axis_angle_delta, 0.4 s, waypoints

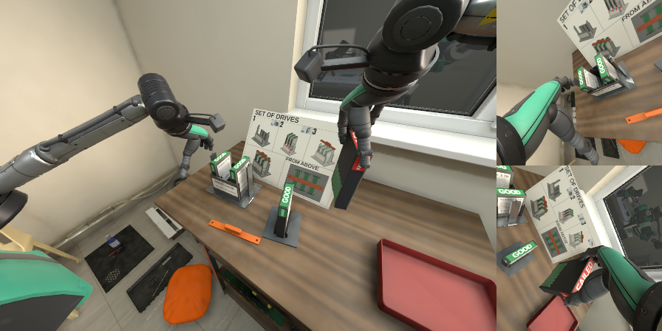R 498 -38 329, -4 -24 -97, 97 22 -9, 89, tips 15 -1 126, 21 96 125, 4 110 125, -13 108 122, -28 101 104. L 462 339 238, -11 19 -98, -99 -14 9, 96, tips 15 30 112, 21 -124 112, 4 -125 113, -12 -125 110, -29 -120 89. Base. Head 22 28. Camera 160 45 512, 73 32 -60, 37 -93 -5

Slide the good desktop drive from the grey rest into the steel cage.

right position: -0.1 -1.0 0.2; rotation: 0.93 -0.34 -0.12 0.5; gripper: 7.4; thumb: -0.5 4.2 -0.2; index: -0.1 0.0 0.0; middle: 0.2 -3.3 0.0; ring: 0.2 -2.0 0.4
left position: -0.1 -0.9 0.4; rotation: 0.99 -0.12 -0.05 0.6; thumb: 0.0 0.1 0.1; ring: 0.0 0.0 0.0; little: 0.0 0.0 0.0
base: -1.2 -8.8 -7.4
head: 0.0 -0.1
